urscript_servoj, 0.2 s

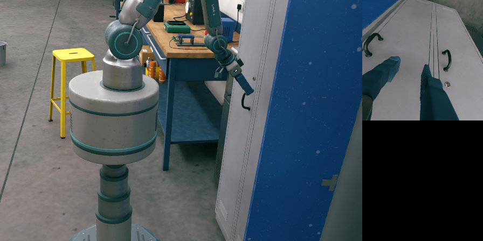R joints -4 28 136 -1 -25 8, 557 41 1016, 64 5 -76, 2 100 8, 51. Torso joints 293. Camera -101 -1424 1583, 23 87 -43, 97 -22 8
servoj([-0.0764, 0.4940, 2.3752, -0.0089, -0.4300, 0.1338])
rq_move(111)
set_torso([0.293])

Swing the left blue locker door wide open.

servoj([0.0177, 0.5417, 2.3967, 0.0470, -0.6103, 0.0488])
rq_move(122)
